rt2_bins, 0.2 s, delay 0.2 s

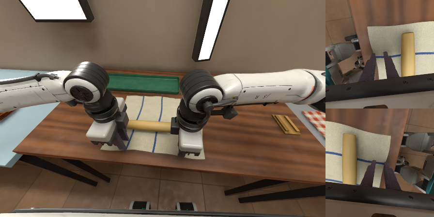R 308 -61 28, 0 0 -100, -100 7 0, 25. L 328 148 29, 0 0 -100, 100 -6 0, 24. Base. Head 1 48. Camera 149 2 416, 67 1 -74, 2 -100 0

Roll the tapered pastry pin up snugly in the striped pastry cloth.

0 128 128 123 128 128 128 206 128 128 124 128 128 128 207 128 128 128 128 128
